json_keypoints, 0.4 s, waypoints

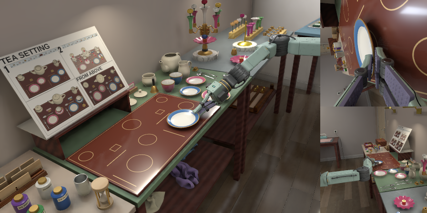R 670 626 37, 31 81 -50, -18 -46 -87, 3. Base. Camera 35 1426 643, 64 -59 -49, -71 -70 -9
{"arm": {"points": [633.4, 528.5, 96.9, 672.2, 631.4, 47.5, 668.0, 620.6, 27.2]}, "base": [0.0, 0.0, 0.000]}

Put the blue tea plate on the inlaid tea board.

{"arm": {"points": [633.0, 527.6, 93.5, 671.6, 629.8, 42.8, 668.0, 620.6, 25.5]}}
